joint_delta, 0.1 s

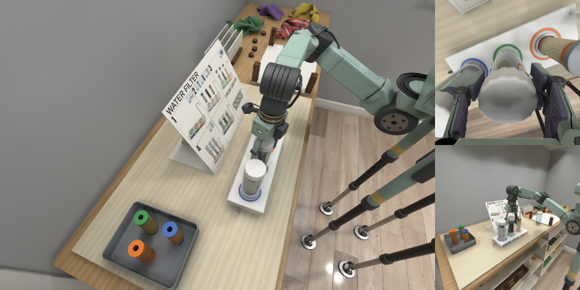R joints 0 111 -74 99 -66 101 108, 499 383 159, 0 0 -100, -6 -100 0, 69. Torso joints 614. Base. Camera 361 744 685, 39 -44 -81, -77 -64 -2

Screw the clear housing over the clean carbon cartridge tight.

R486462530498470539211500 T499 B500500500
